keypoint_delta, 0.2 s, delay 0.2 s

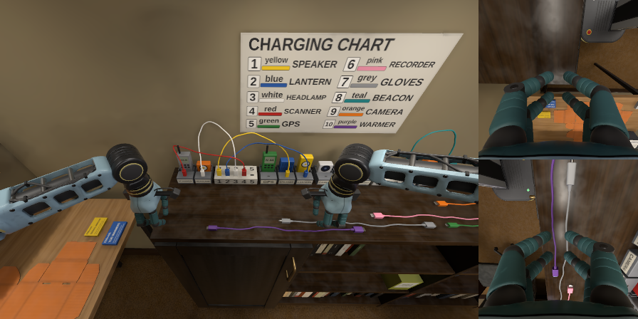R 250 507 295, 1 100 0, 0 0 100, 18, tips 18 -17 131, 19 17 131, -19 17 131, -19 -17 131. L -241 508 297, 0 100 1, -1 1 -100, 13, tips 19 15 131, 19 -14 131, -19 -15 131, -19 14 131. Base. Head 0 43. Camera 573, 0 68 73, 100 0 0

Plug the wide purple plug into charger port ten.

R503501500499499500499499500t500500500i500500500m500501500r500500500 L503499500t500500499m500500500r500499500 B501403499 E500500
